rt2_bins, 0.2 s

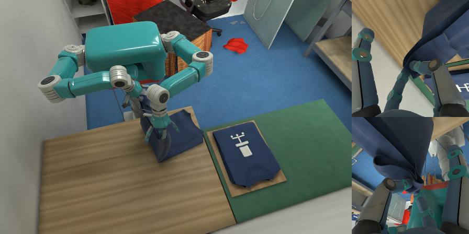R 352 47 322, -16 30 -94, -96 -26 8, 0, tips 0 -4 121, 75 0 122, 0 7 125, -76 0 122. L 590 112 322, 40 -4 -92, -89 -25 -38, 0, tips 0 8 120, 75 0 122, 0 -5 124, -75 0 122. Base. Camera 966 94 1132, -49 10 -86, 21 98 0

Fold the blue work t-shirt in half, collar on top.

0 133 112 138 128 128 128 255 128 128 128 128 128 128 128 128 128 128 128 128 131 112 139 128 128 128 255 128 128 128 128 128 128 128 128 128 128 128 128 128 128 128
